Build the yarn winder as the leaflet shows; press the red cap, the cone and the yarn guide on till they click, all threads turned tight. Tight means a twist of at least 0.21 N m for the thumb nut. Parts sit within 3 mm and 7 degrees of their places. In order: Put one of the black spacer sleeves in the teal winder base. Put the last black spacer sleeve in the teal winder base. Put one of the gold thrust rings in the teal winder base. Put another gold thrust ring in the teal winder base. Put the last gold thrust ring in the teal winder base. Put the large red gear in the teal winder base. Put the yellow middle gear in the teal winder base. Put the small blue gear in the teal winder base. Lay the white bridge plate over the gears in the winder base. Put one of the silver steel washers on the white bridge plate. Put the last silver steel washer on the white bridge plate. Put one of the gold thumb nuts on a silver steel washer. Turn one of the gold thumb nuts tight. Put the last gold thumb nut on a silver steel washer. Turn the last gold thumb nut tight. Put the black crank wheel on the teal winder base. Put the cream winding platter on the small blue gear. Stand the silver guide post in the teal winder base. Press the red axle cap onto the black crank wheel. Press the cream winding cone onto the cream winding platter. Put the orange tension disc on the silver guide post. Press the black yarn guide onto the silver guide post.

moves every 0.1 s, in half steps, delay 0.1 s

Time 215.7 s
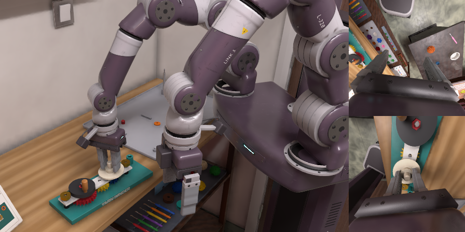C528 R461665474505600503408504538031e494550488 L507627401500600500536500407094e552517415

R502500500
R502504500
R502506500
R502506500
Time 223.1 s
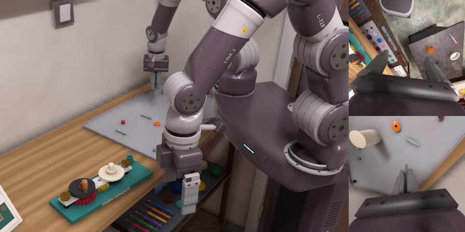C528 R489653590500599512400500499009e515540555 L507627401500600500536500407094e552517415

R479496378
R481496378
R481496376
R481496376
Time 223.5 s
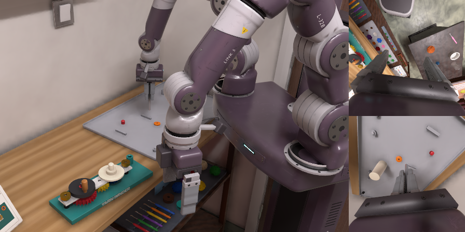C528 R485653567500599512400501499009e512535541 L507627401500600500536500407094e552517415

R481496378496498501500
R481496378
R481496376
R481498376
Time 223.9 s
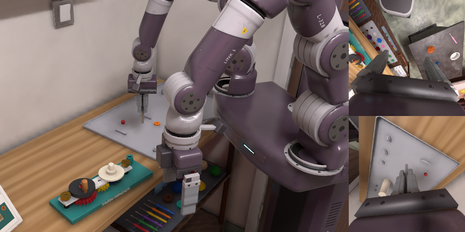C528 R479652538500599512400500498009e510533525 L507627401500600500536500407094e552517415

R483500379
R480502380
R483506387
R483512397
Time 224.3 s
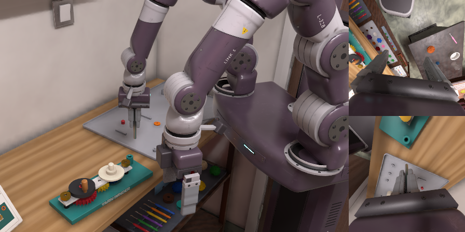C528 R475652512500599512400500498009e508534510 L507627401500600500536500407094e552517415

R490518427
R494518456
R498510481
R501504494
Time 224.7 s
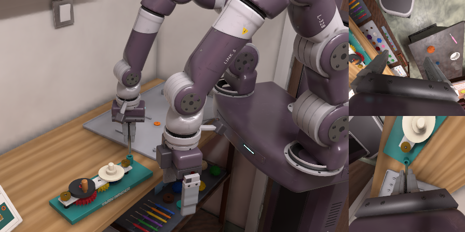C528 R472656498500599511400500498009e505538501 L507627401500600500536500407094e552517415

hold
R502498500
hold
R502500500
R504504501
R504506501
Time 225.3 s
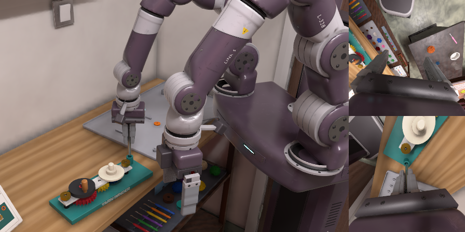C528 R472656498500599510400500498009e505538501 L507627401500600500536500407094e552517415

R502508500
R502510500
R502510500
R502508500
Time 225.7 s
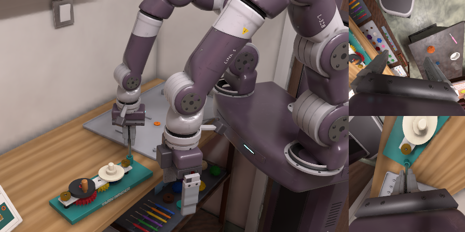C528 R473658498500599510400500498009e504540500 L507627401500600500536500407094e552517415

R502508500
R502508500
R502508500
R502508500
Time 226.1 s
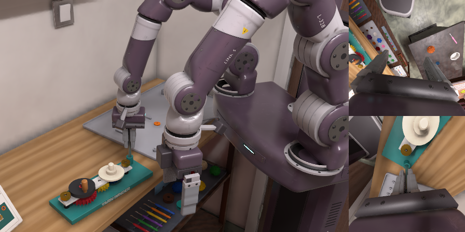C528 R473661498500599510400500498009e503541500 L507627401500600500536500407094e552517415

R502510500
R502510500
R502508500
R502508500
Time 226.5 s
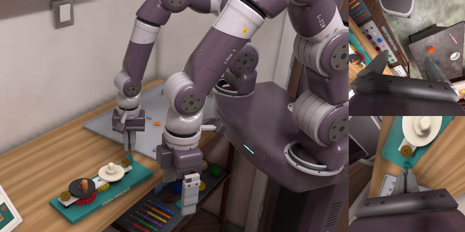C528 R473663498500599510400500498009e501543500 L507627401500600500536500407094e552517415

R502508500
R502504500
hold
R502504500500498500500
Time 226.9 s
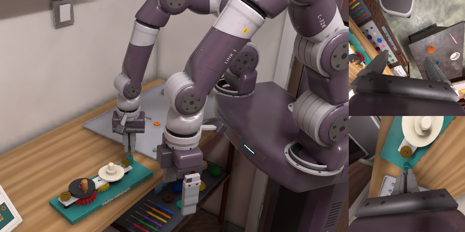C528 R473664498500599510400500498009e501544499 L508627401500600500536500407094e552517415

hold
hold
R502502502500500500510
R502496502
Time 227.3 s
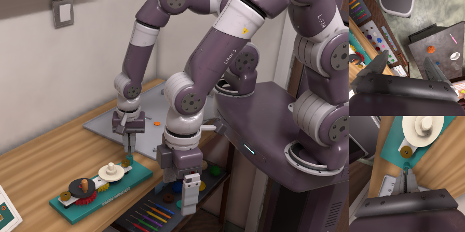C528 R473664498500599511400500497009e501544499 L507627401500600500536500407094e552517415

R502484500
R502468500
R502442500
R501416504
